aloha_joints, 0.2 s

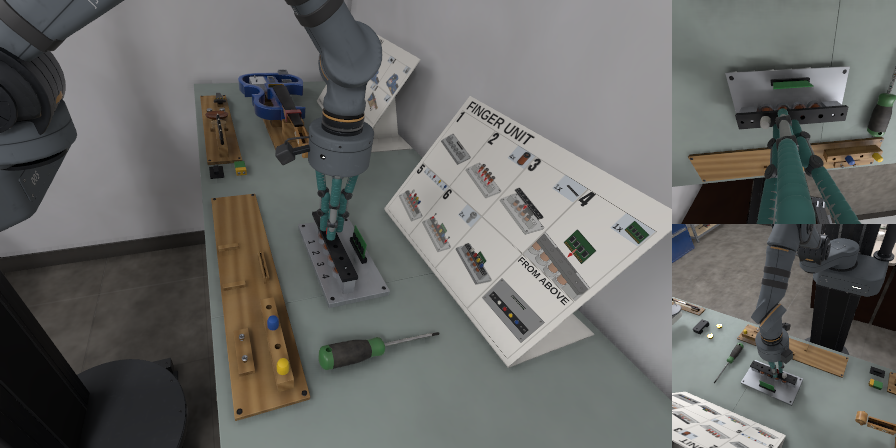R joints 32 -35 44 98 -12 45 -49, 587 -64 72, -1 0 -100, 65 -76 0, 16. Torso joints 819. Base. Camera 405 -547 493, 29 73 -62, 95 -30 8
[0.562, -0.613, 0.767, 1.710, -0.202, 0.780, -0.862, 0.13, 0.819, 0.000, 0.000, 0.000]

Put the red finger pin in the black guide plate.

[0.564, -0.615, 0.780, 1.714, -0.197, 0.758, -0.853, 0.07, 0.819, 0.000, 0.000, 0.000]
